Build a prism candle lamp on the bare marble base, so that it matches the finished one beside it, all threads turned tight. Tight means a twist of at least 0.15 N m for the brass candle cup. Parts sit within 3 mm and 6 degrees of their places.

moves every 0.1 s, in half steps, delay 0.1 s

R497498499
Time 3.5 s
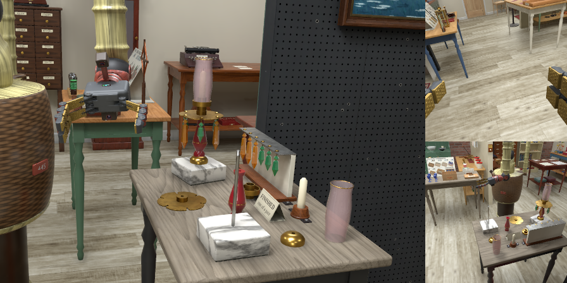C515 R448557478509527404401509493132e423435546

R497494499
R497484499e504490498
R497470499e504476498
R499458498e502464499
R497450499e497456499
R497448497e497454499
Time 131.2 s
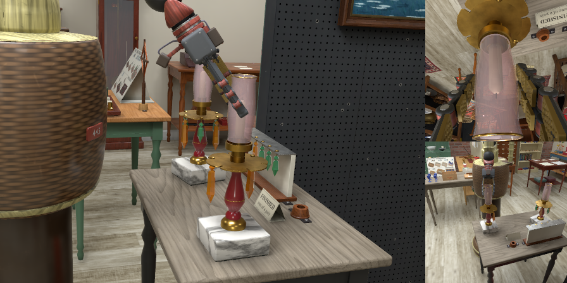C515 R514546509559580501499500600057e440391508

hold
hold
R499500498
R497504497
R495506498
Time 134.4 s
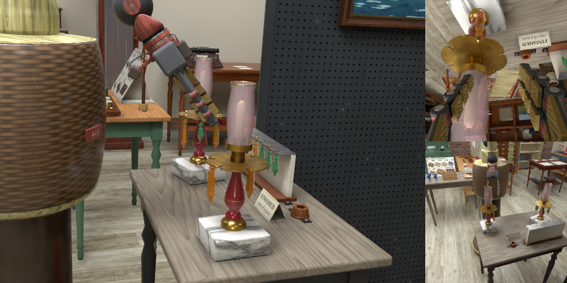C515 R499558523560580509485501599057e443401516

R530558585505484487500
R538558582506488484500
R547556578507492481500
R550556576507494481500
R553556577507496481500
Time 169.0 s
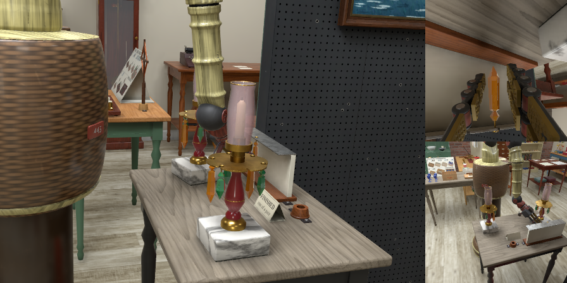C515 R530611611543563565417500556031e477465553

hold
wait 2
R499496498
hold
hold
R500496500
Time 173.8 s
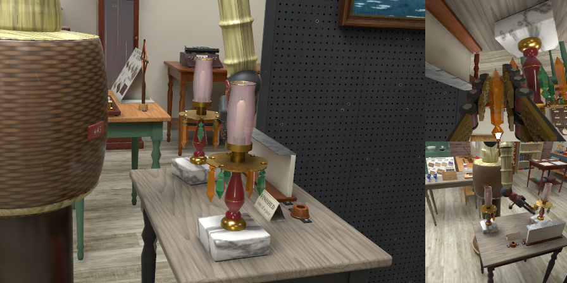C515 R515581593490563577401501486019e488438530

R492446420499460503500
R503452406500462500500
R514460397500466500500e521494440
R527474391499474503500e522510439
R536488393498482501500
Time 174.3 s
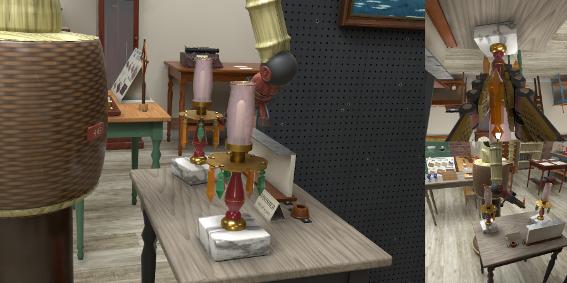C515 R517570569467563571410501457019e493432515

R549498396
R555508400
R558518402
R560524406498504501500
R559528409498506501500
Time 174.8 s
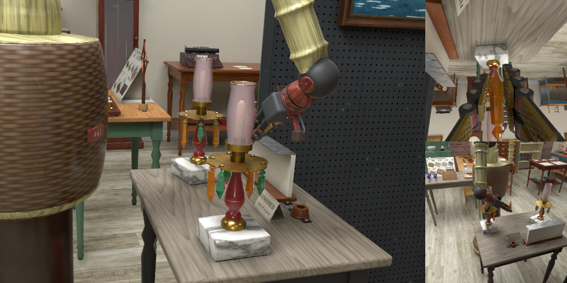C515 R532574543465563570411500455019e499441499

R557530408499508498500
R552532403
R544532400499504498500
R534532398
R522534395
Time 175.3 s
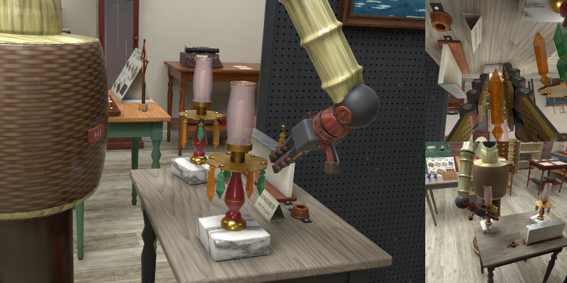C515 R545582518467562571409500458019e502457483

R504536395
R483538396497498499500
R454534405497496499500
R435530416499494498500
R430524433500494500500
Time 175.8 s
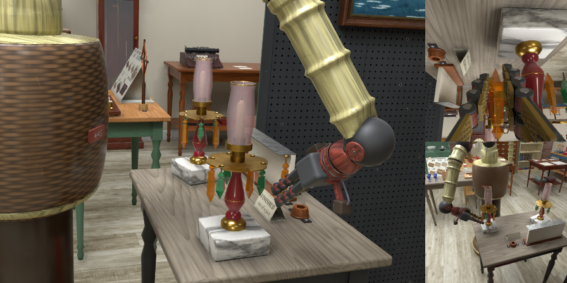C515 R538592493467563570410501456019e499466468

R434520449
R446514465498496501500
R458510480e488510488
R469504499e489512501
R477502513
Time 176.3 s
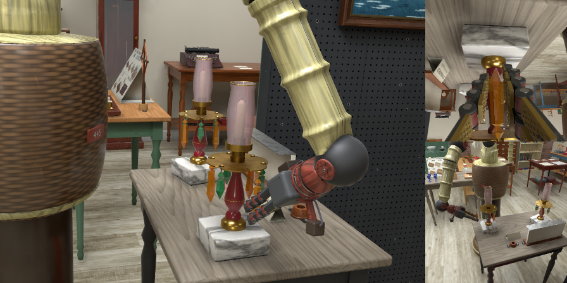C515 R526596484465563569411500454019e495466462

R488498512
hold
hold
hold
R495496513
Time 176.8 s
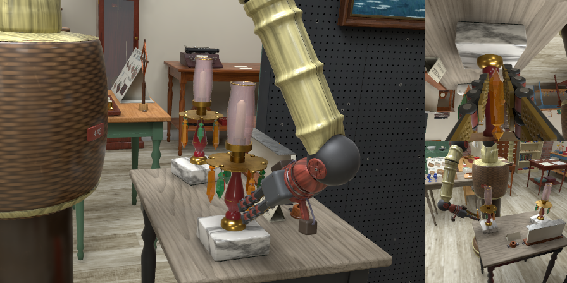C515 R524597486464563569411500454019e494466463

R492496526
R490496527
R492496521
R493498519
R492500517
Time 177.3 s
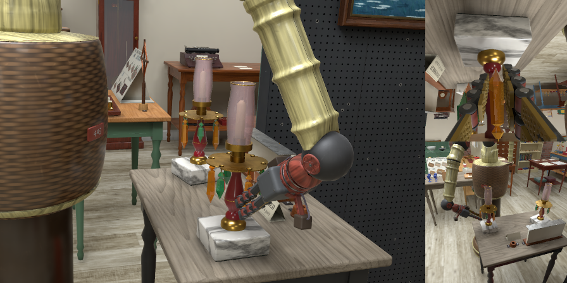C515 R523597492464563569411500454019e495464466

hold
hold
R497496499
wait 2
R496500502
R496502502500500500512
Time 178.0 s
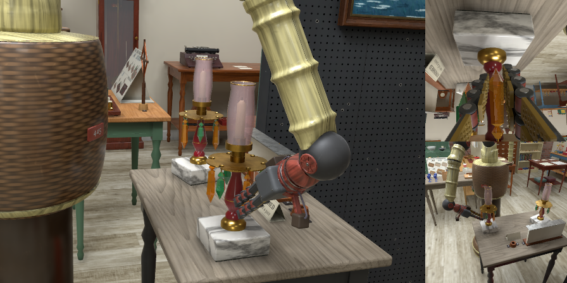C515 R522597493464563569411500454019e495464467

hold
hold
hold
hold
hold
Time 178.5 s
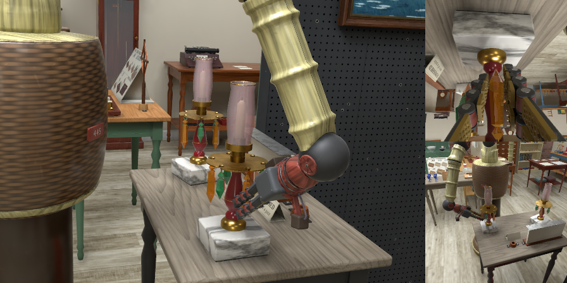C515 R522598494464563569411500454027e495464467

hold
R497496499
hold
hold
R509496481
R517492461499500498512
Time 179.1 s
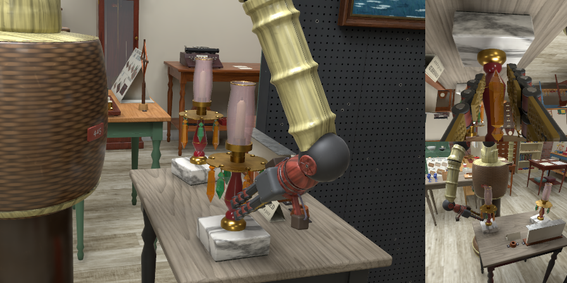C515 R522598493464563569411500454031e495464467

R517484455499504498500
R508472459497510499540
R491452467495518498540
R479432474491526495540
R468418479489532496540
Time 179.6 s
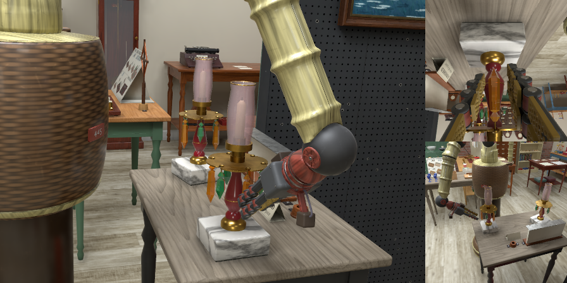C515 R524591483472565570407500463034e492459461

R468414479489534496540
R469414481488536499540
R471414480489536501500
R472418482491532500500
R473426484491528500500
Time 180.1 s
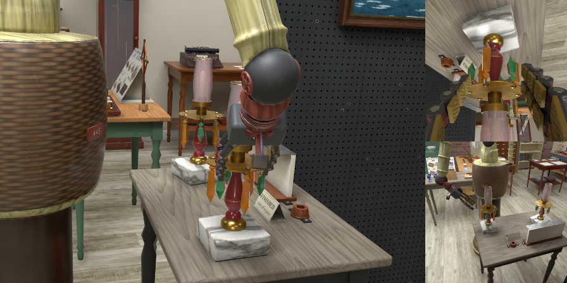C515 R516567477499574567400501498081e474423458

R479442488492522502500
R486458493495516503500
R492478497
R497490499501502502500
hold
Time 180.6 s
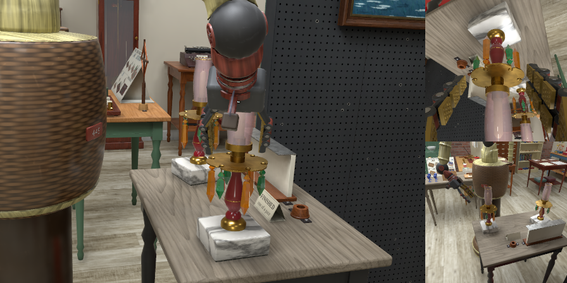C515 R512558475507577564401500511085e467412460

hold
hold
hold
R495496504
R496498506
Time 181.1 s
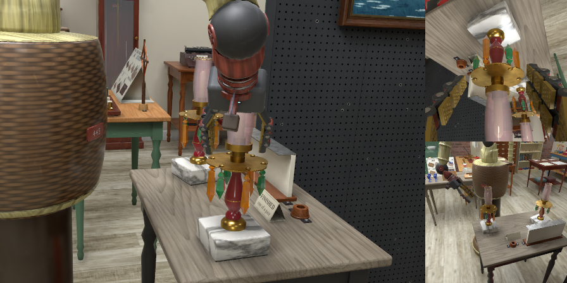C515 R512558475507577564401500511085e467412459

hold
hold
hold
hold
R498496501
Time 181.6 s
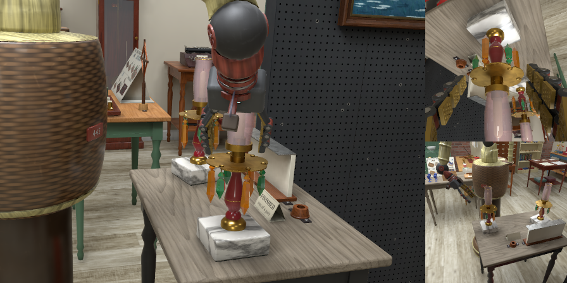C515 R512558475507577564401500511085e467412460

hold
hold
hold
hold
hold
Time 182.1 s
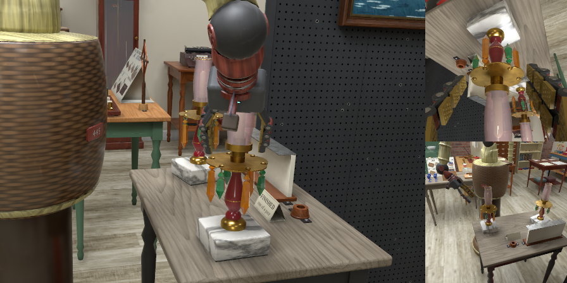C515 R512558475507577564401500511085e467412460

done
